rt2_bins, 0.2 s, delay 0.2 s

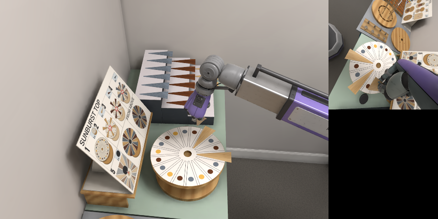R 637 -200 286, -1 -52 -86, 39 79 -48, 0, tips 15 43 121, 24 54 121, 6 53 122, -8 28 64, -17 31 56. Base. Camera 633 624 1109, 12 -71 -69, -99 -13 -4

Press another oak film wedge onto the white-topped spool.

0 130 160 125 131 141 200 254 128 128 128 128 128 128 128 128 128 128 128 128 128 128 128 128 128 128
